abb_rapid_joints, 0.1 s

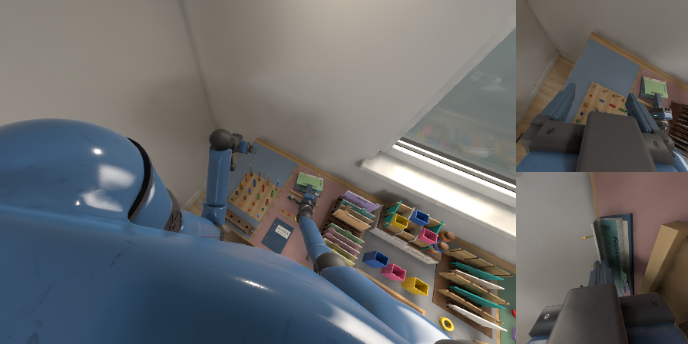R joints -25 15 35 40 28 59, 610 -49 809, 95 10 -29, -29 -3 -96, 2. L joints 16 2 129 9 -97 -3, 510 300 1083, 57 0 -82, 13 -99 9, 94. Torso joints 785. Base. Camera 92 29 1695, 47 22 -86, 43 -90 0
T_ROB_R: MoveAbsJ [-24.5,15.2,34.7,40.2,28.2,59.0], vmax, fine, tool0;
T_ROB_R: g_MoveTo 1.8;
T_ROB_L: MoveAbsJ [15.5,2.1,128.8,8.8,-97.2,-2.9], vmax, fine, tool0;
T_ROB_L: g_MoveTo 94.0;
Set_torso [784.8];
Set_base [0.0,0.0,0.0];

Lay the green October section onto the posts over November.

T_ROB_R: MoveAbsJ [-24.6,15.2,34.8,40.6,28.1,58.8], vmax, fine, tool0;
T_ROB_R: g_MoveTo 34.8;
